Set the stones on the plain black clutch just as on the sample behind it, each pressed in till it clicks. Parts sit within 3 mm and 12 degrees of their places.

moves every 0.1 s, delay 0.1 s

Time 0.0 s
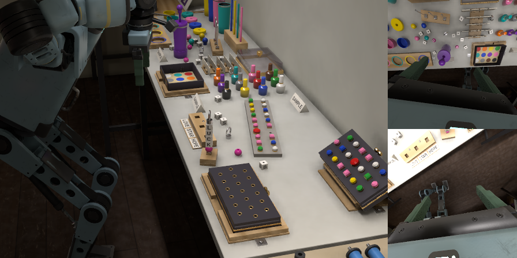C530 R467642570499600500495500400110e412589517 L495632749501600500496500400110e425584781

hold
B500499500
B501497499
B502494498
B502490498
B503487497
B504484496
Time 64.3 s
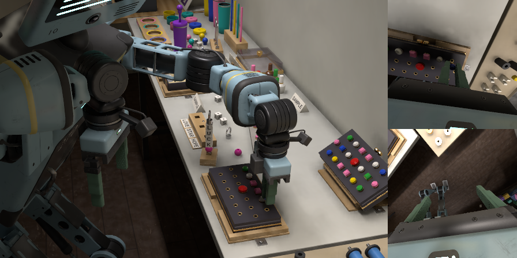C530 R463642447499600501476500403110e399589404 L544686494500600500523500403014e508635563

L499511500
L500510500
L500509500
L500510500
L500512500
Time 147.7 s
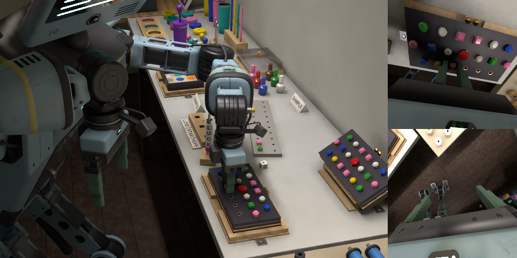C530 R463642447499600501476500403110e399589405 L522691515501600500523500403023e516641591

L500493500
L501488501e501489501
L504486505500501500500e501489504
L509485511500502500500
L516487523500503501500
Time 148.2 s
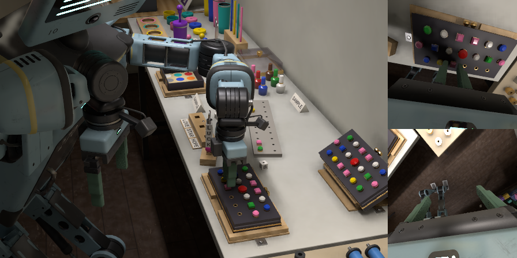C530 R463641446499600501476500403110e399589404 L524685517501600500522500402023e516637593

L522489534500504500500
L526492543500505500500
L526495547500505500500
L524498549500504500500e495496540
L522500550500504500500e493495539
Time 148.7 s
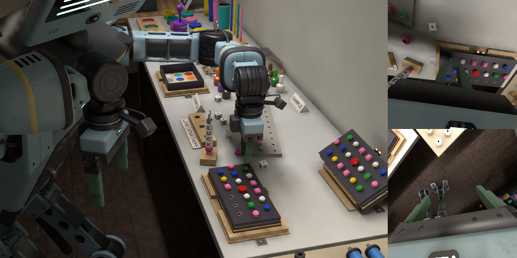C530 R463642447499600501476500403110e399589404 L537682539500600500514500401023e515635613

L521503550500504500500
L519506551500504500500
L516509552501504500500
L514511551501505500500
L509516546500505500500
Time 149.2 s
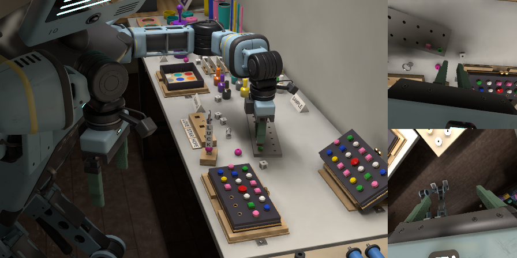C530 R463642447499600501476500403110e399589404 L548685566500600500505500400023e509637633

L505518540500504500500e485503528
L501515529500503500500
L500509517500503500500
L499505507
L500502502
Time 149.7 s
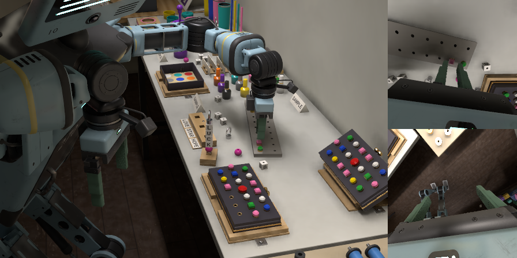C530 R463642447499600501476500403110e399589404 L549691579500600500500500400023e504638643

hold
hold
L499507500
L499513500
L499515500
L500511500
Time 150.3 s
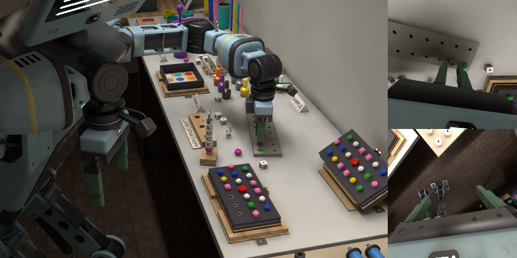C530 R463642447499600501476500403110e399589404 L549695580500600500500500400023e504640643

L500508500
L500505500
hold
hold
L500500500500500500478
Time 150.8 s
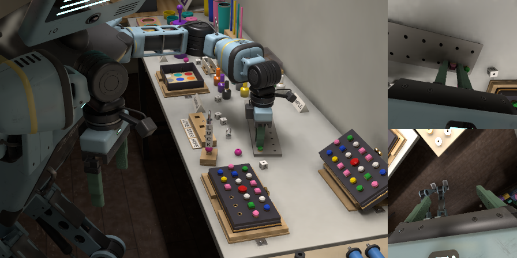C530 R463642447499600501476500403110e399589404 L549698580500600500500500400023e504641643

hold
hold
hold
L500499500
L500494500
L500489499
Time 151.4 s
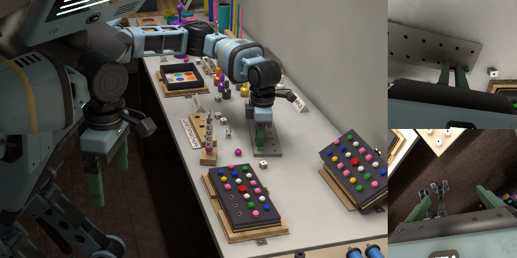C530 R463642447499600501476500403110e399589404 L549698580500600500500500400014e504641643

L500485496500499500500
L500483491500498500500
L499482480500497500500
L497482467500496500500
L495484457501496500500e517492469
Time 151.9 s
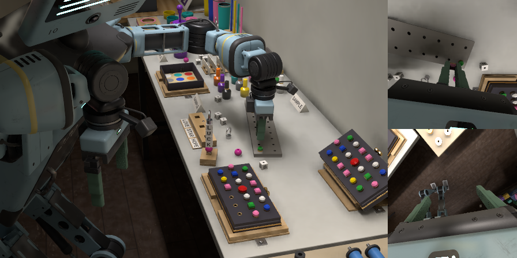C530 R463641447499600500476500403110e399589404 L548689573500600500503500400014e507638637

L493486451500497500500e517492465
L491489449500497500500e515493464
L489491449500496500500e514495460
L488493449500496500500
L487494449499496500500
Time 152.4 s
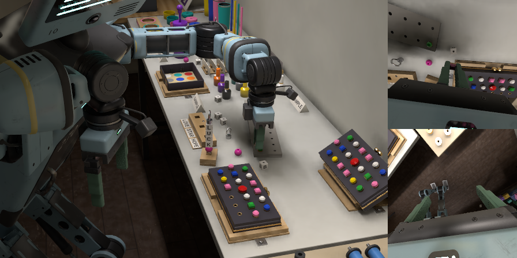C530 R463641447499600500476500403110e399589405 L543683547500600501510501401014e515635616

L485497450499496500500
L483499451500496499500
L481500451500497499500
L479502452500497500500e500498458
L478504457499496500500
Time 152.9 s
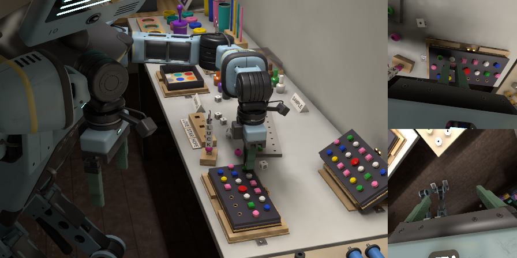C530 R463642447499600500476500403110e399589405 L533682521500600500517500401014e516635593

L479505465499496500500
L483506476500497500500
L489504486500498500500
L495502494
hold
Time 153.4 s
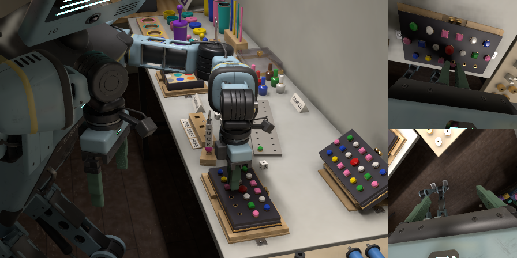C530 R463642446499600501476500403110e399589404 L524684507500600500523500403014e515637583

hold
L500506500
L500512500
L500514500
L500511500
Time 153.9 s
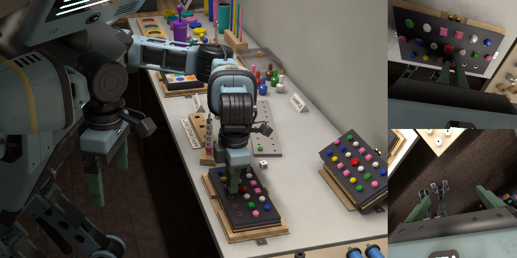C530 R463642447499600501476500403110e399589404 L524688507500600500522500403014e515639583

L500509500
L500509500
L500511500
L500513500
hold
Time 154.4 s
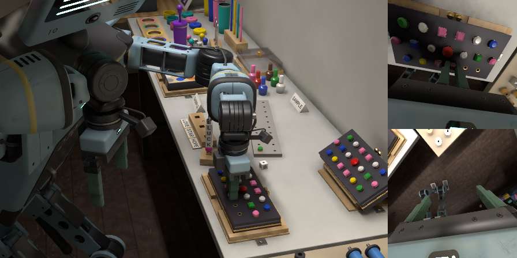C530 R463641447500600500476500403110e399589404 L524691507501600500522499403014e514641583

L500513500
hold
hold
L500507500
L500501500e500498501
L500500500e501495500
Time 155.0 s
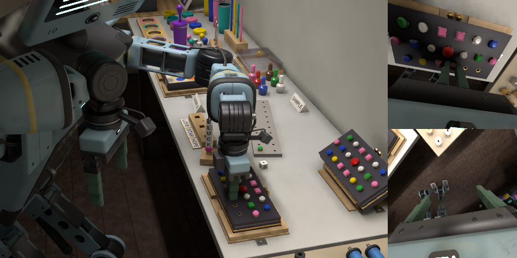C530 R463642447499600501476500403110e399589404 L524691507500600500522500403014e514640583

L500500500500499500510e500498501
hold
hold
hold
L500499500
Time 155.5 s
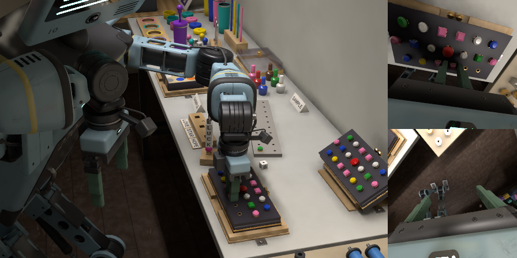C530 R463642447499600501476500403110e399589404 L524691507500600500523500403024e514640583

L500494500
L500489501
L501486506500501500500
L503486513500502500500
L505488526500502500500
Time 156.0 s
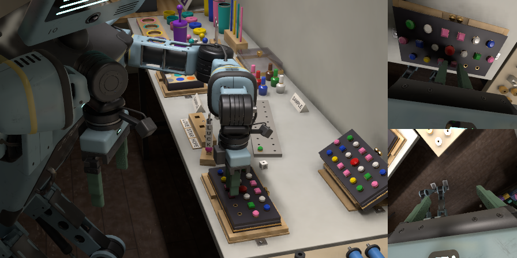C530 R463642446499600501476500403110e399589404 L525686509500600500522500402024e515637586

L507491539500502500500
L508494548500502500500e502496546
L509495551500503500500e499497549
L509496552e496497548
L509497552501502501500e493498547
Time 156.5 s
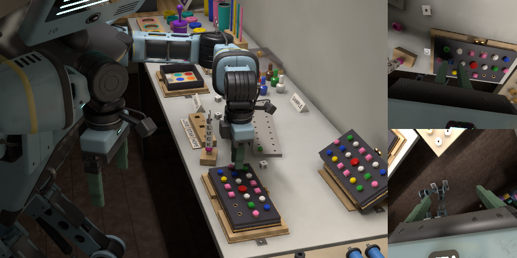C530 R463642447499600501476500403110e399589404 L530682534501600500518499402024e516636609

L509498552501503501500e490499546
L509498552500503500500e487499546
L509499552500502500500e484499546
L509500552501502500500e482500543
L509501552501503500500e480500540
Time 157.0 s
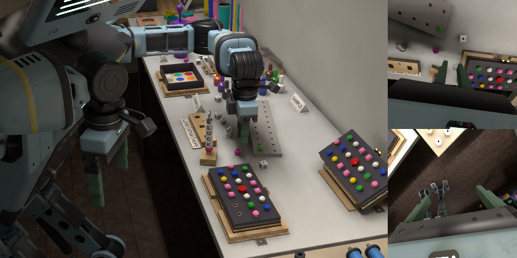C530 R463642447499600501476500403110e399589404 L535681562501600500513500401024e509635634

L509502552500503500500e478498539
L509502552500502500500
L509503552501502501500
L509503552501503501500
L509505552500503500500
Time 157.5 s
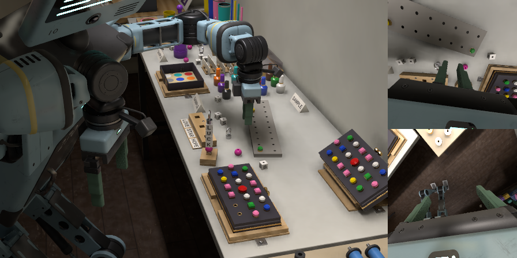C530 R463641447499600501476500403110e399589404 L540683590500600500508500400024e497635653

L509506552
L509507552500502500500
L509509551501503500500e478497519
L509510550501503500500
L508512546500502500500
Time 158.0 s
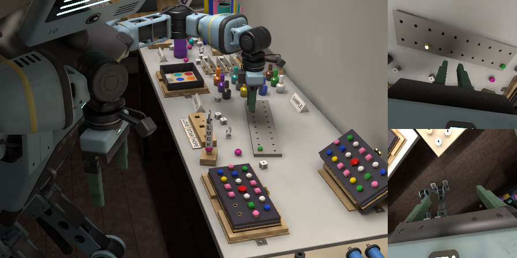C530 R463641447499600501476500403110e399589404 L546687617500600500503500400024e485635664

L506513540500502500500
L505510528
L503507517500502500500
L502504508
hold
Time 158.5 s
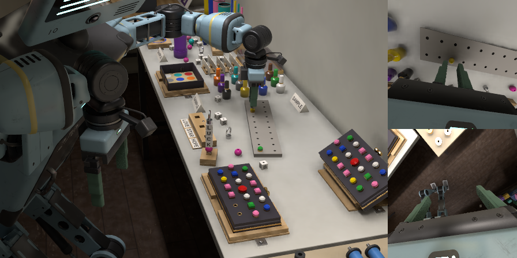C530 R463642447499600501476500403110e399589404 L548692631500600499500499400024e481636668

hold
hold
hold
L500506499
L500513499
L500515500
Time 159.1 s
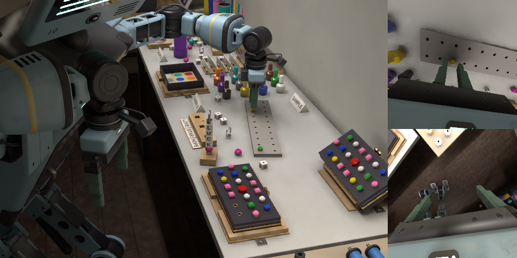C530 R463642447499600501476500403110e399589404 L549694630500600500500500400024e481636667

L500512500
L500508500
L500505500
L500503500
hold
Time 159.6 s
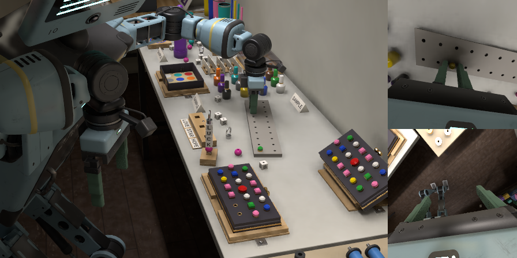C530 R463642447499600501476500403110e399589404 L549698630500600500500500400024e481638667

hold
L500500500500500500477
hold
hold
hold
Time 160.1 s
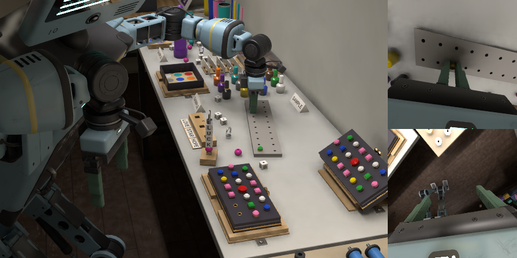C530 R463642447499600501476500403110e399589404 L549698630500600500500500400014e481638667

L500499500
L500493500
L500487499
L499484495500499499500
L498484488
L497485474500498500500
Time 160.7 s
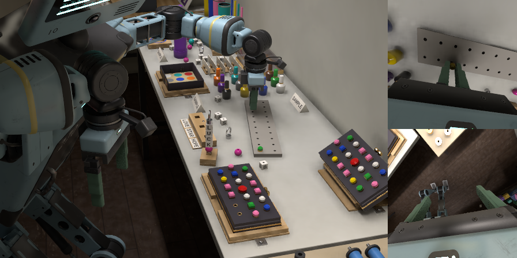C530 R463642447499600501476500403110e399589404 L548693629501600500501500400014e481636667

L495486460500497501500e516496489
L493488451e519496486
L492489447500498500500e521499483
L492491445500497500500e525501478
L492493445500497500500e526502475
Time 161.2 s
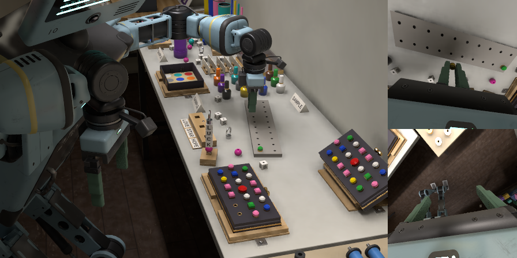C530 R463641447499600500476500403110e399589404 L544686606500600500505500400014e491635659

L492493445500498500500e526500473
L492494445500498500500e525499472
L492495445500497500500
L492496445499497500500
L492496445499498500500
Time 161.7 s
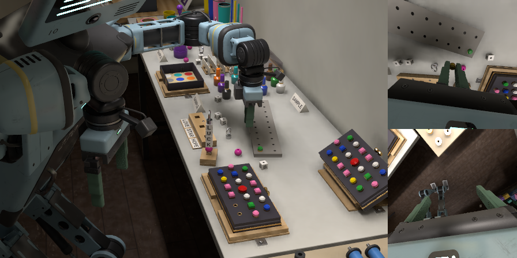C530 R463642447499600500476500403110e399589405 L539683576500600501510501401014e505636642

L492497445500498500500
L492498444500497500500e520498456
L492499444e517497455
L492499445499498500500e515498452
L492500446500497500500e512499451
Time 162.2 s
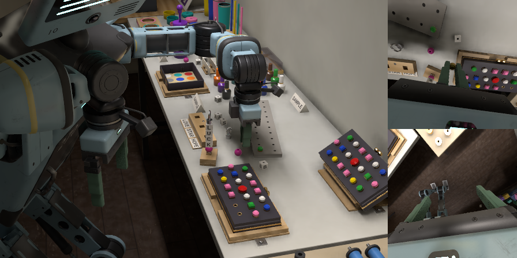C530 R463642447499600500476500403110e399589405 L534682546500600501514501401014e514635617

L492500445500497500500
L492501444499498500500
L492503445499498500500
L492503446500498499500
L492504449500497499500e495497450
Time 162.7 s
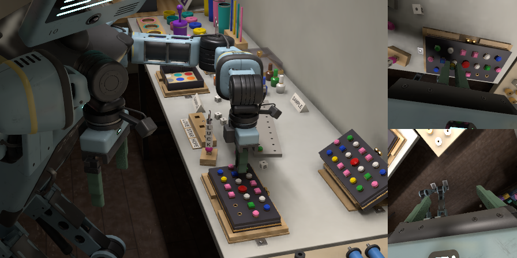C530 R463642447499600500476500403110e399589405 L530682517500600501519501402014e516636589

L493504455
L495504468499498500500
L497503480499498500500
L499501490
hold
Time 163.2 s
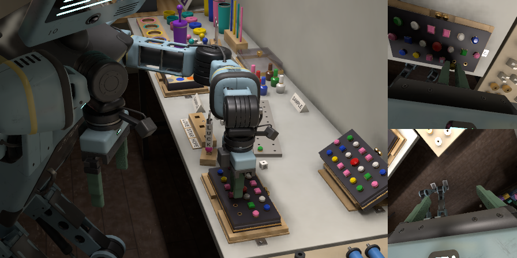C530 R463642447499600500476500403110e399589405 L526684499500600500523500403014e513636574

hold
hold
hold
L500507501
L500513501
L500513501
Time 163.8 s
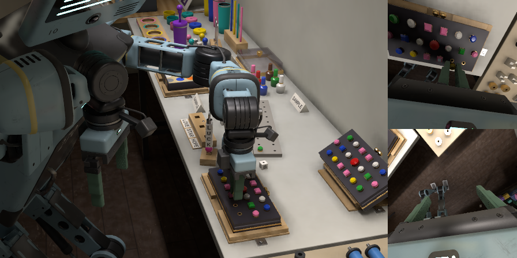C530 R463642447499600501476500403110e399589404 L526686499500600500523500403014e513637574

L500510500
L500510500
L500510500
L500511500
L500513500
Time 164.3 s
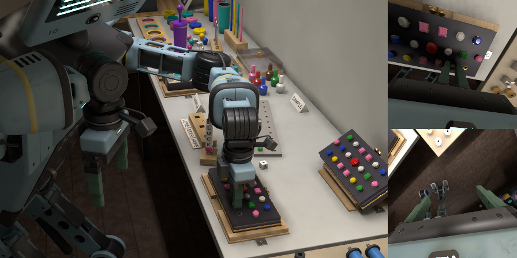C530 R463641447499600501476500403110e399589404 L526691499500600500523500403014e512640575

hold
L500513500
hold
hold
L500506500
L500501500
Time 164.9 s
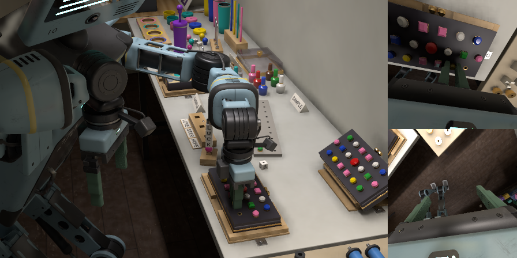C530 R463642447499600500476500403110e399589404 L526691499501600500523500403014e512640574

L500500500
L500500500500500500510
L500500500500500500509
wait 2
L500499500
L500494500
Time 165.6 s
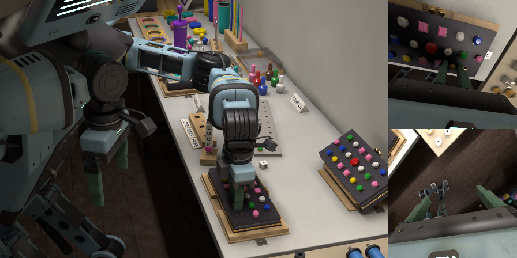C530 R463641447499600501476500403110e399589404 L526691499500600500523500403023e512640574

L501489501
L503486504500501500500e502489504
L506485509500502500500
L511487520500503500500
L517489532500504500500
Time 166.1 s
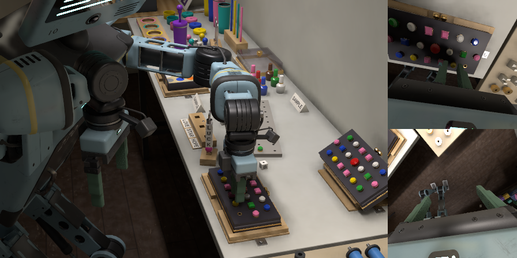C530 R463642446499600501476500403110e399589404 L528685501500600500521500402023e514636578

L521492542500504500500
L521494545500504500500
L520497547500504500500e503497542
L519499548500504500500e501497542
L517501549500503500500e498500543
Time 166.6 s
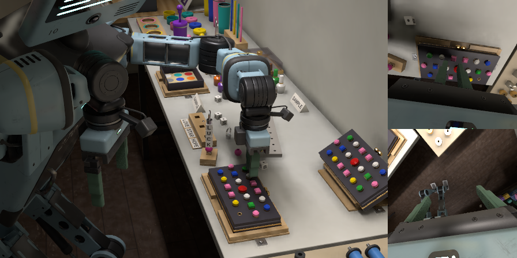C530 R463641446499600501476500403110e399589404 L539681524501600500514500401023e517634600

L515503550501503501500e496503540
L514504550501504500500e494502540
L512507550500504500500e492502540
L510509550500504500500
L508512549500504500500
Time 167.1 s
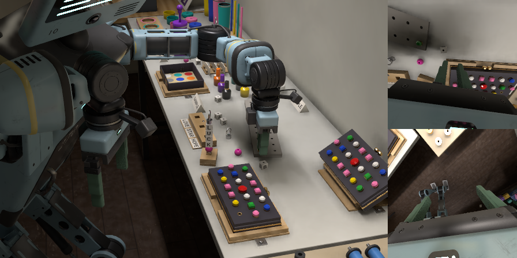C530 R463642446499600501476500403110e399589404 L547684551501600500507500400023e513636622

L504515544500504500500
L501516537500503500500
L499513525501503500500
L498509515
L499504506500501500500
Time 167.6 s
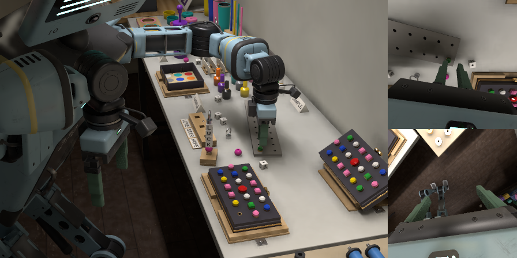C530 R463641447499600501476500403110e399589404 L549691570501600500500500400023e508639636

hold
hold
hold
L500507500
L499513500
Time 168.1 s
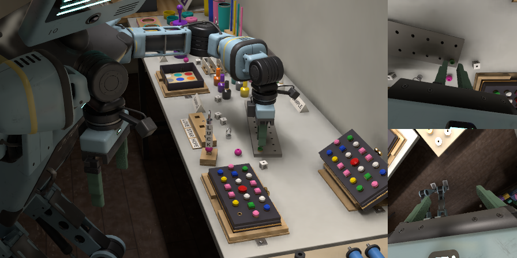C530 R463642446499600501476500403110e399589404 L549692571501600500500500400023e507640636

L499515500
L500511500e500501500
L500508500
L500505500
hold
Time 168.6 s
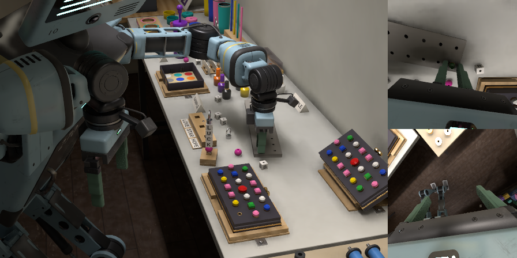C530 R463642447499600501476500403110e399589404 L549698571501600500500500400023e507642636

hold
L500500500500500500477
hold
hold
hold
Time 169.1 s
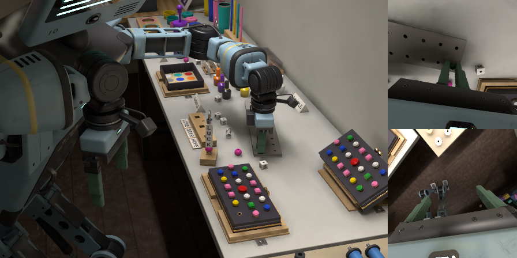C530 R463642447499600501476500403110e399589404 L549698571501600500500500400014e507642636

L500499500
L500494500
L500487499
L500483496
L500482489500498500500
L500482475500497500500
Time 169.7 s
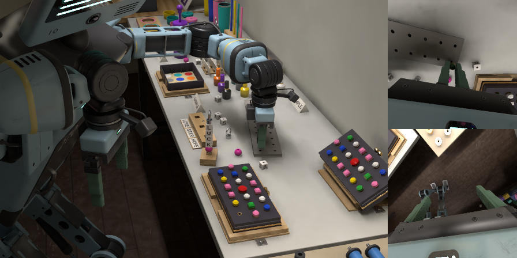C530 R463641447499600500476500403110e399589404 L549692569501600500501500400014e508639635

L499483462500496500500
L497485452501496500500e516493460
L496487447500496500500e515492456
L494489446500497500500e512493455
L492491446500497500500e509495454
